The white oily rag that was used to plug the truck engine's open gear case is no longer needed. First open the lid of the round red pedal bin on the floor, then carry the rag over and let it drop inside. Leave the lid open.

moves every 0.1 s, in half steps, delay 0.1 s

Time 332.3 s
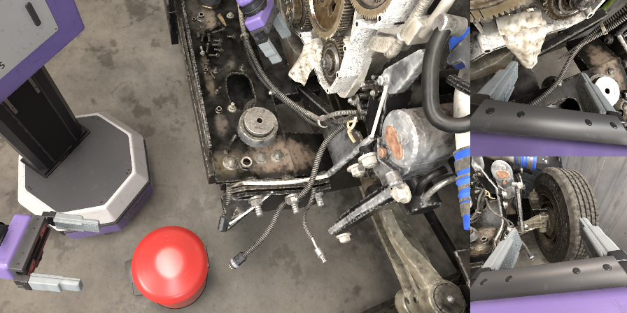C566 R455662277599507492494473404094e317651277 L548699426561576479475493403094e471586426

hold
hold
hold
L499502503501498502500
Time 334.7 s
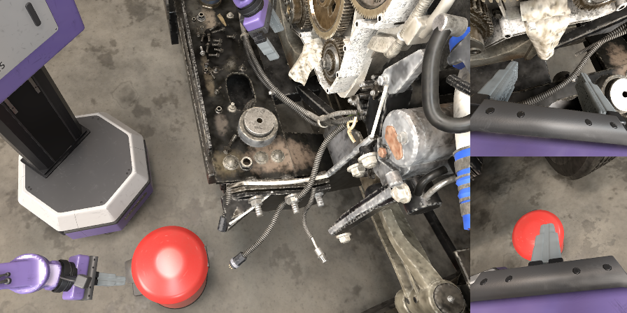C566 R450753277572569500498502400000e351657265 L547701430560579487483497402094e471587424

R447642542504520514500
R442638546501520513500
R433632550501520513500
R427626553500520511500
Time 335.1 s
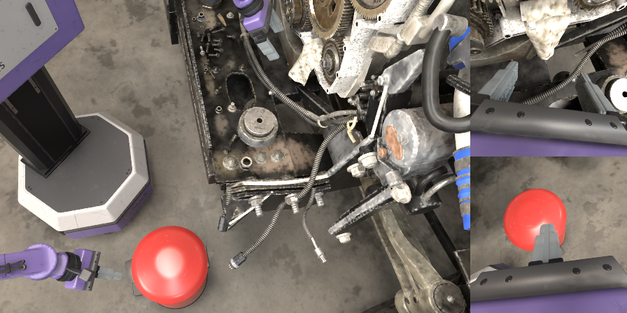C566 R442775283567574494488503401000e352671270 L547701430560579487483497402094e471587424

R423616553500520509500
R422604551499518507500
R429584543498516505500
R441564535500512504500
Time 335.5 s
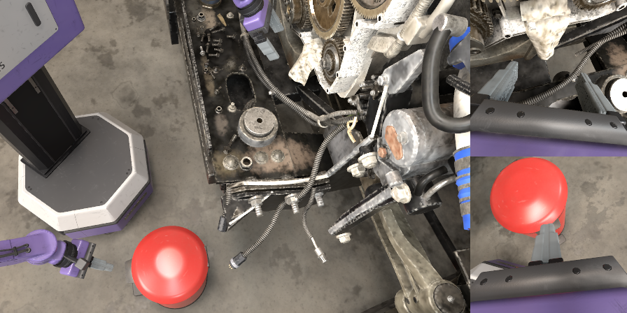C566 R429793291563577487477502403000e351681276 L547701430560579487483497402094e471587424

R462540522
hold
hold
R496502502
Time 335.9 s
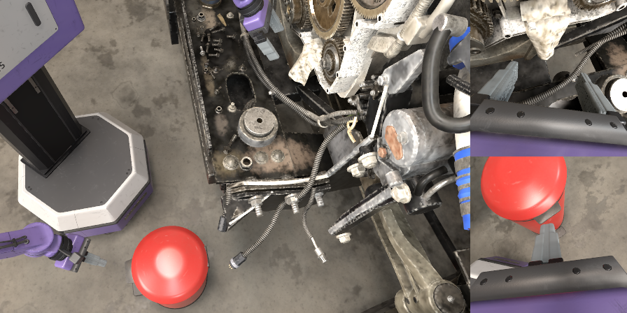C566 R426796294562577486475502403000e350684279 L547701430560579487483497402094e471587424

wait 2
R500502500
R500510500e500510500 L500510500e499510498
R500526500e500528500 L500526500e499526498
R500544500e500544500 L500546500e501546497
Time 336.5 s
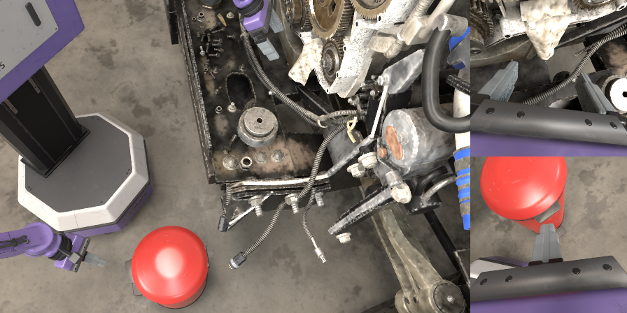C566 R426798294562577486475502403000e350686279 L547702430560579487483497402094e471588424

R500556500e500556500 L500556500e500556500
R502554499e499554498 L500554500e498554501
R500540500e499542498 L500540500e496540502
hold
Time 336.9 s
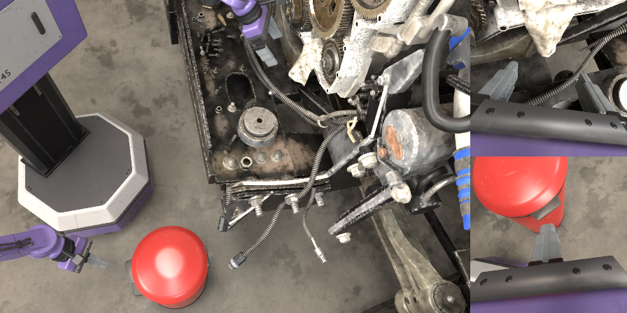C566 R426805294562577486475502403000e350694279 L547710430560579487483497402094e471596424

hold
hold
R500502500
hold
hold
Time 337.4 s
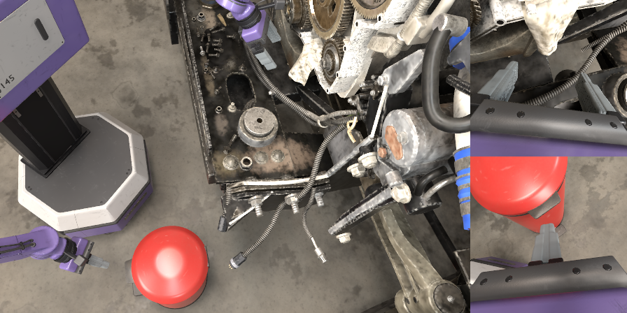C566 R426807294562577486475502403000e350695279 L547711430560579487483497402094e470597424

hold
R513536499498502501500
R526570499496502502500
R540592497496504500500
R549592497494504501500
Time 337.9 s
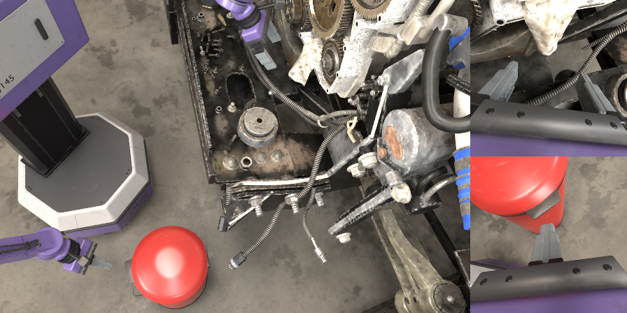C566 R429814293562577484474501403000e355701283 L547711430560579487483497402094e470597424

R549578496494504501500
R545564497494504501500
R536550497494506501500
R528532498493506499500
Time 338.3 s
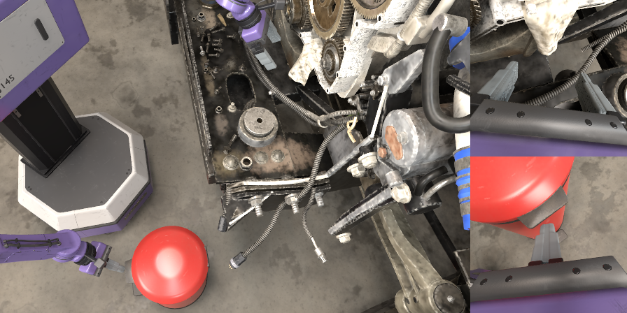C566 R436826293561577480472498404000e364709294 L547711430560579487483497402094e470597424

R519482494494504496500
R513428490494502492500
R511396491496502491500
R519384494e460440426
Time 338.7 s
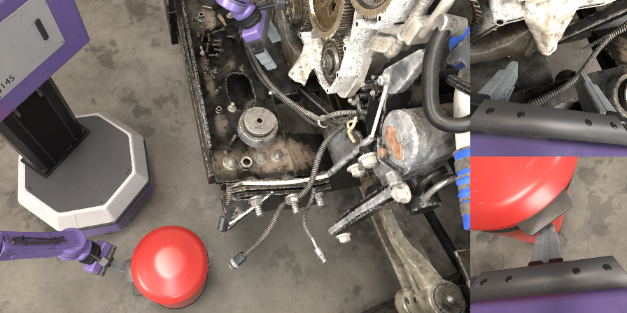C566 R438820292563574477470496405000e363707290 L547711430560579487483497402094e470597424

R532378503
R550370508500502496500
R569364512
R584366517502500495500
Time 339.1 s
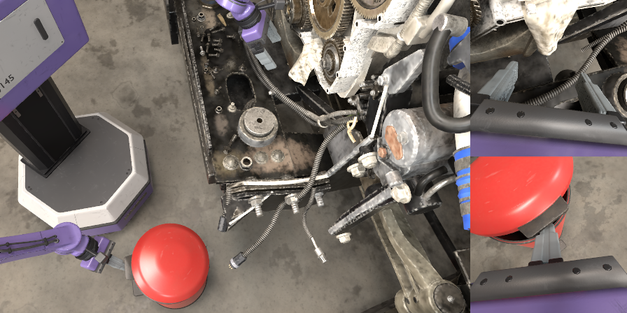C566 R443801292564573476469496405000e360697281 L546711430560579487483497402094e471597424

R592370520502498495500
R604378521
R613386521502496495500
R622398522503496497500
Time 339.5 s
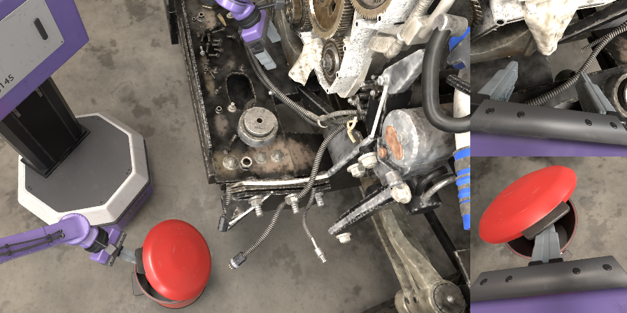C566 R457782295566571477469498405000e364690275 L546711430560579487483497402094e471597424

R632412524502496495500e575482501
R642426523502494495500e585490514
R647444523
R648462521499494494500 L499498498500498500500
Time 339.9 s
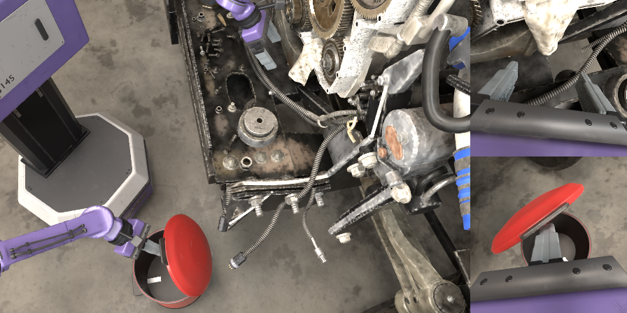C566 R480769299569570480472500404000e377688276 L547711430560579487483497402094e471597424

R642492517 L503492492504490498500
R628520512500496496500 L508482483505480498500
R599534506499496498500 L517466479506470495500
R564540500 L524450476503464492500
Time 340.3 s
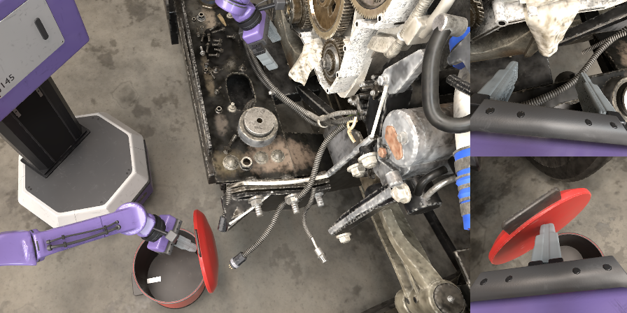C566 R499772301571568481474500403000e392690286 L548709428562579495493499400094e468597418

R511538491 L525444482501466488500e454500433
R471534485501498502500 L523448487500472489500e461502443
R458526486 L515464493500482491500e473502460
L509478496e486502478
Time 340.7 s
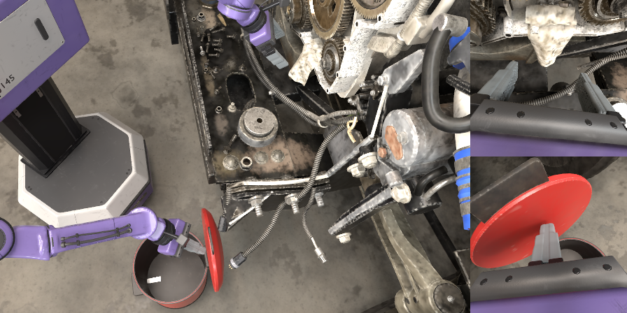C566 R498776299570569482475500403000e393692288 L551702426565576504506500400094e462597409

hold
hold
hold
hold
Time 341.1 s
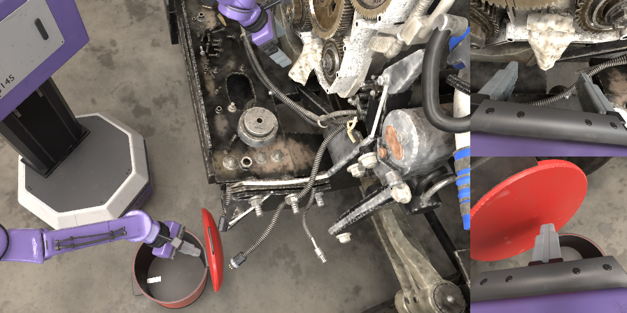C566 R496777299570569482475500403000e391692287 L552701426566575505508500400094e461597408

R467502500500500504500 L514532502501496502500
R432502500501500506500 L529566506501494506495e550554480
R391506501500500511500 L544594509501492508500e570576479
R367506501501500513533 L551598510504492509492e572582485
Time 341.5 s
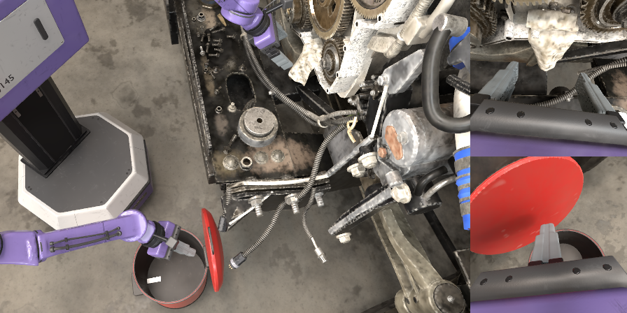C566 R489777299568571482475499403000e386691283 L555708426564576507511500401089e467602406

R350506502501500513500 L550586508
R342504501502500510540 L547570507504496505500
R339502503502500510534 L540552506504498505500
R341500502502498510540 L532540503502500504460
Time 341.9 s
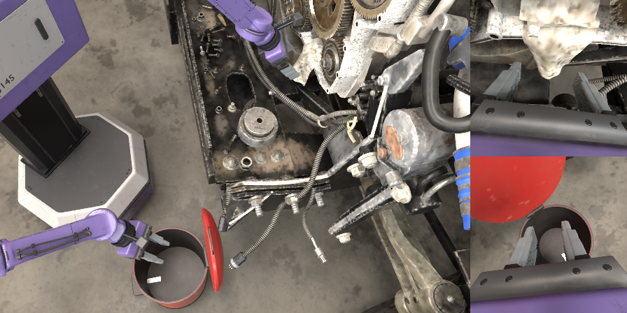C566 R466778299564575482475498403067e371688275 L562720428561578510513503401085e476613406

R349496501500498509527 L521526502502502504460
R359494500500498509500e396470479 L510514502501502502460
R383494498e412472485 L503504503500500500460
R407494498e430476490 L501500502500500500492
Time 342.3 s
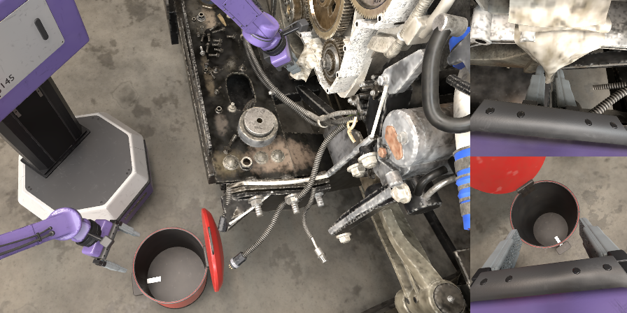C566 R442777299561578483476497403094e355683271 L565723428560579511513504401002e479616408

R442496498e455482494 L502498499499500498495
R470498501501498502500
hold
hold
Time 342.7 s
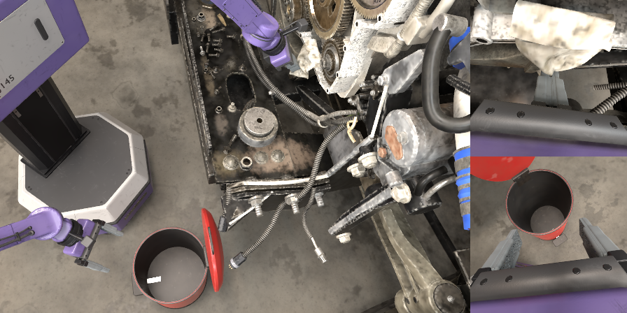C566 R437776299560578484477497403094e350681270 L565723428560579511513503401002e479616408

hold
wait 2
L492484493501508502500
L482468484500518504500
L470450476499526507500
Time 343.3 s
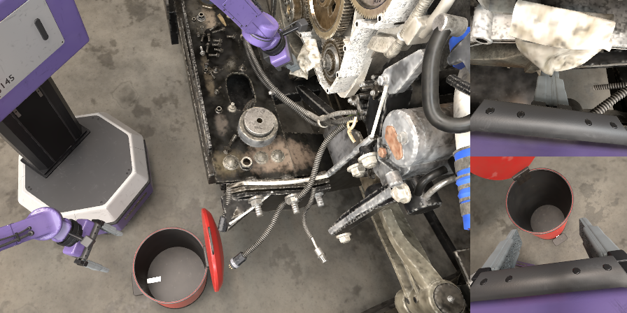C566 R437777299560578484477497403094e350681270 L564723428560579510512504401002e478614409

L461436472499530507500
L449424466499532507500
R498500501 L443416458497534508500
L444414453497534508500
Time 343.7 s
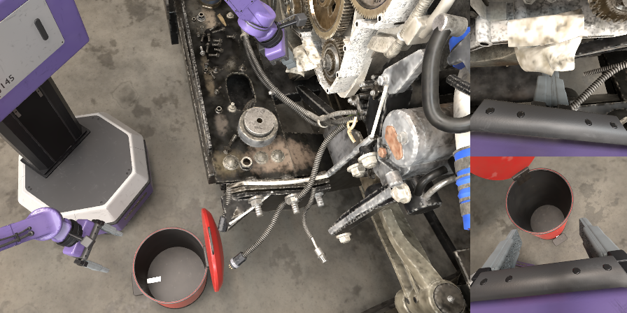C566 R437777298560578484477497403094e350681270 L559713424558581501497503400002e473601420

L447418451498532505500
L455430454497526503500
L465444461499520503500
L477464473499514503500
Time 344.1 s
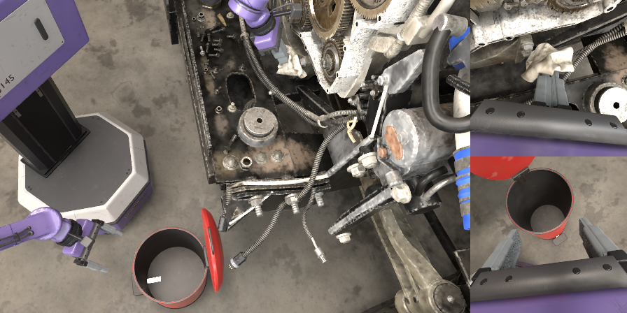C566 R436776299560578484477497403094e350681270 L551701417555583491481502402002e466591436

hold
hold
hold
hold
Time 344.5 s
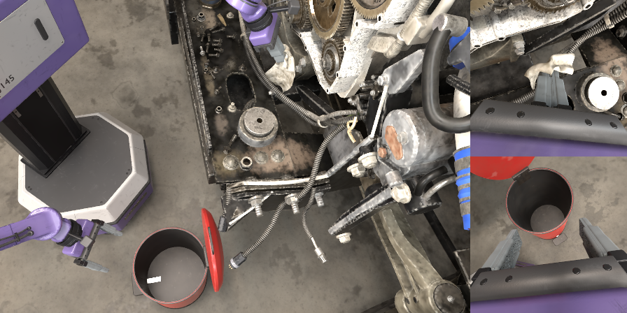C566 R436777299560578484477497403094e350681270 L549698414554583488476502403002e465591441

hold
hold
hold
hold
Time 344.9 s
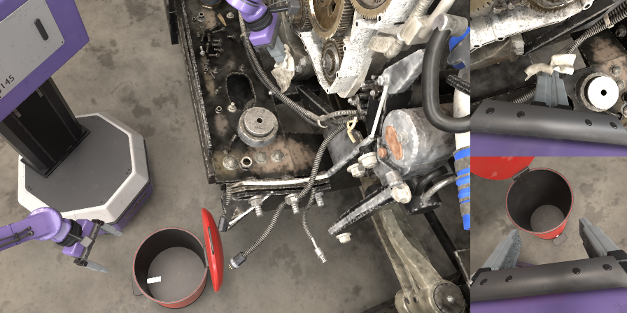C566 R436777299560578484477497403094e350681270 L549698414554583488476502403002e465591441

hold
hold
hold
hold
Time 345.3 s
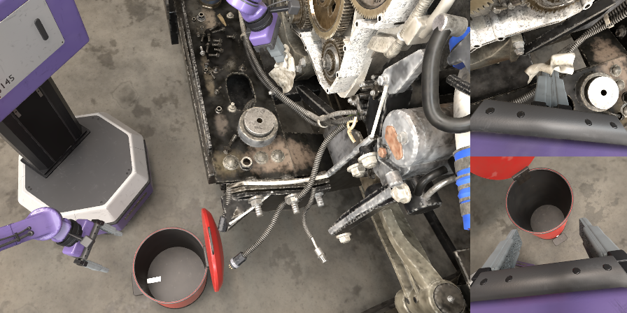C566 R436777299560578484477497403094e350681270 L549698414554583488476502403002e465591441

hold
L493488470499504498500
L487474438497510499500
L478456402497516499500
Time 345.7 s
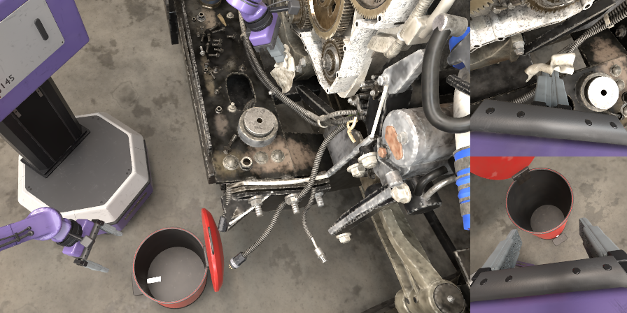C566 R436777299560578484477497403094e350681270 L548697413554583488476501403002e464590440

L472442381498520501500
L467434370498524501500e488492512
L465432364498526501500
L460432362496526502500
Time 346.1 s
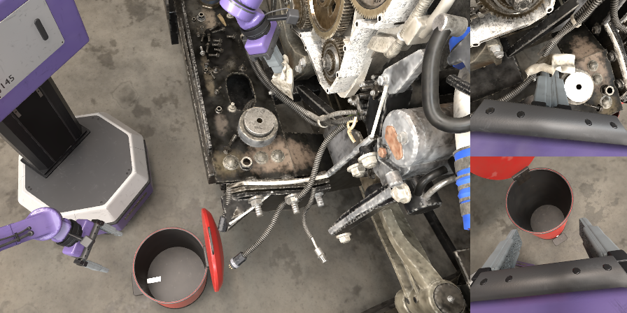C566 R436777299560578484477497403094e350681270 L545689395553583482466501406002e462589441

L455434362496526502500
L445436365496526502500
L438440368496528502500
L426444371496530502500e494496483
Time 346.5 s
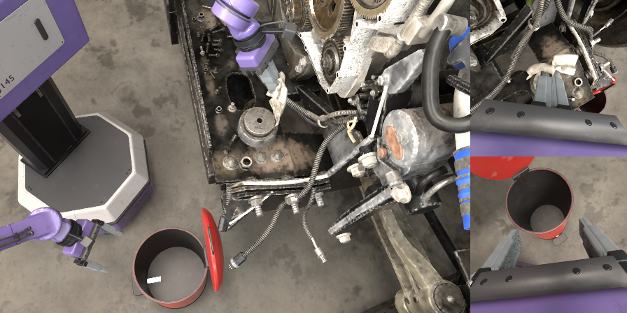C566 R436777299560578484477497403094e350681270 L538679374549583474454499411002e462588440

L419448374496530502500e493496479
L408452379496532502500e489494476
L399458383496532502500e489494476
L390468389496532502500e486494474
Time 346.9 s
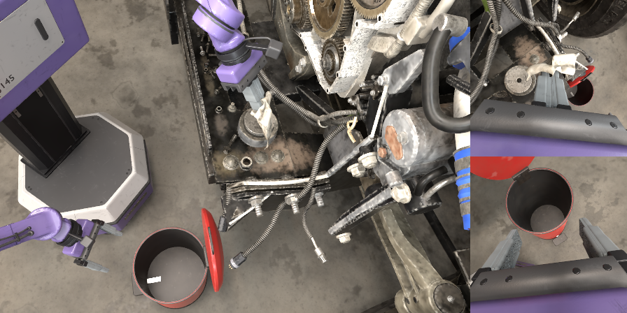C566 R436777299560578484477497403094e350681270 L524670353543583464439498421002e460587437

L383480393496532502500e486494469
L379502399496532502500e486496460
L378524406497532503500e487500453
L382552415497532503500
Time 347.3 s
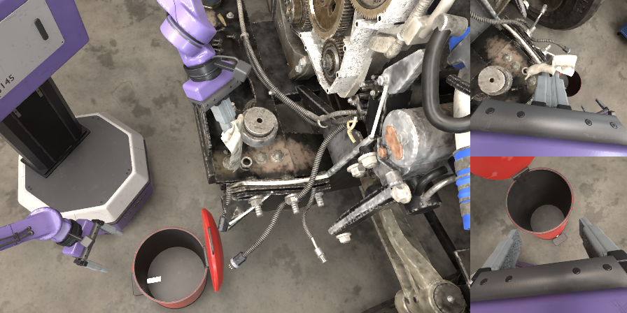C566 R436777299560578484477497403094e350681270 L508668339537582457428496431002e458587431

L390576422500532504500
L404598429500532504500
L417616434501532506500
L433628440501530506500
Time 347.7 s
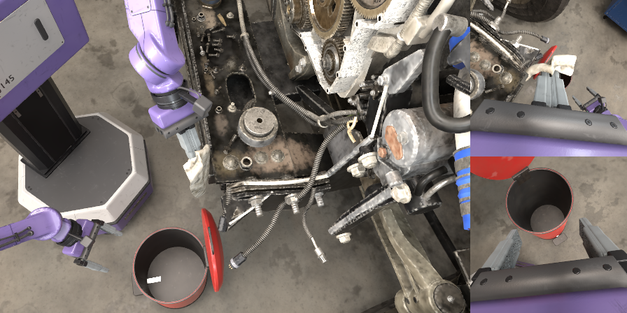C566 R436777299560578484477497403094e350681270 L492679326528583452418495443002e458590420

L446636443500528509500
L459642448499526507500
L470646452500526509500
L478648455499524507500e536594415
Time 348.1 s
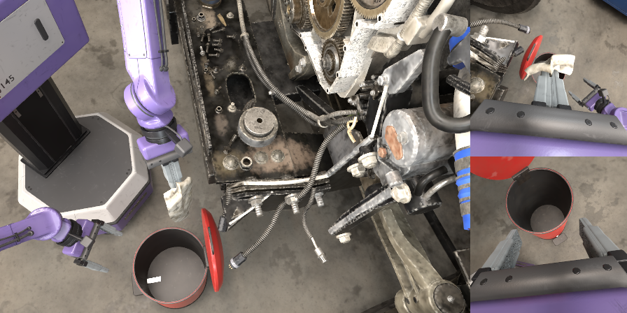C566 R436777299560578484477497403094e350681270 L484699317517584449411492456002e463600406

L484650459499524507500e540604425
L487650462497522508500
L488652464497522508500
L488652468494520507500
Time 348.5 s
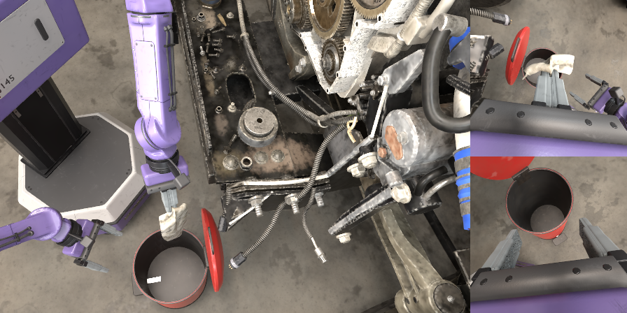C566 R436777298560578484477497403094e350681270 L481722311507584447406488467002e471616396

L489654472494518507500
L487654477494516505500
L486654478493514503500
L482654480492512501500
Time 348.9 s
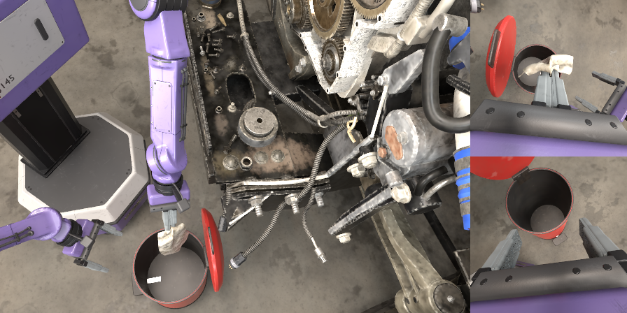C566 R436777299560578484477497403094e350681270 L478745306499583445404483477002e477639392

L478650477491512500500
L478642479488510499500
L480630485489508496500
L489610494489504496500
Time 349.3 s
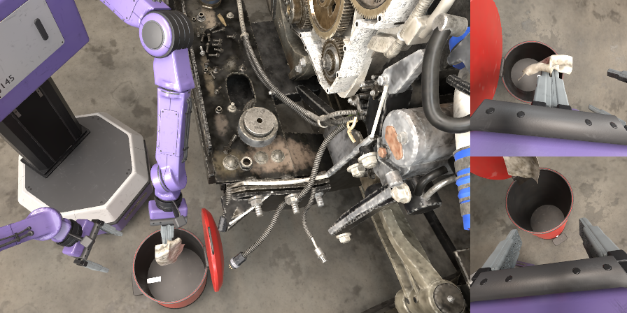C566 R436777299560578484477497403094e350681270 L475767302494580441403482484002e476664392

L493586499
L499556503
L502532504498500496500
hold
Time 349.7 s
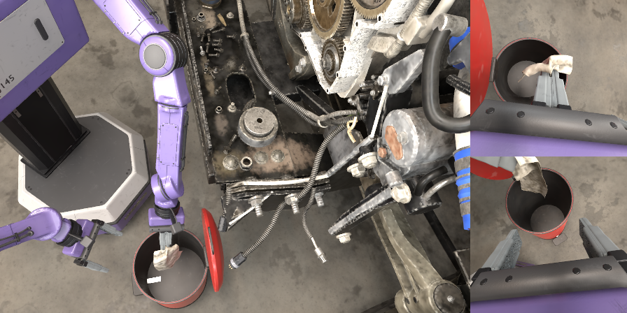C566 R436777299560578484477497403094e350681270 L473780302495578438403483486002e473676394

hold
hold
hold
hold
